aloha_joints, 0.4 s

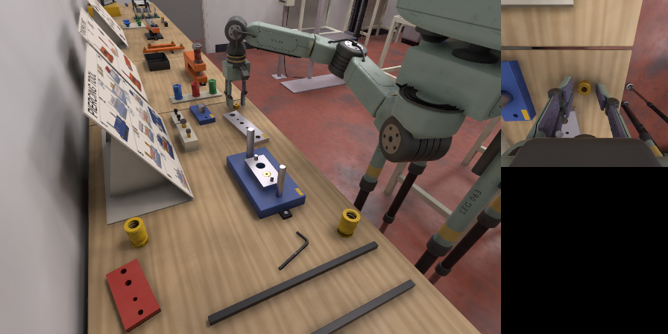R joints 108 99 -82 80 -82 99 -117, 447 -543 27, 0 -1 -100, -100 0 0, 40. Torso joints 585. Base. Camera 792 313 477, -33 -69 -64, -91 41 3
[1.891, 1.737, -1.428, 1.391, -1.439, 1.731, -2.046, 0.33, 0.585, 0.000, 0.000, 0.000]

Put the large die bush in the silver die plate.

[1.891, 1.738, -1.427, 1.390, -1.438, 1.732, -2.046, 0.00, 0.585, 0.000, 0.000, 0.000]
